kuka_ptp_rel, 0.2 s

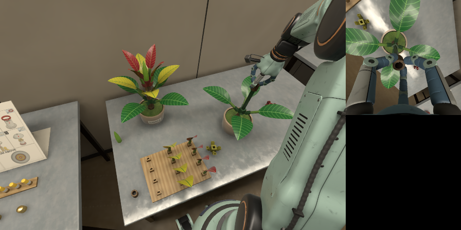R joints 43 22 94 17 52 8, 423 -338 338, 21 1 -98, 49 -87 9, 20, tips 0 -22 146, 9 5 142, -19 11 146. Torso joints 288. Base. Head -20 53. Camera 41 184 811, 57 -21 -80, -34 -94 0

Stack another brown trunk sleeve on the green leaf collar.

PTP_REL {A1 -0.07, A2 0.74, A3 0.57, A4 0.31, A5 -1.26, A6 -0.44}
GRIP(4.8)
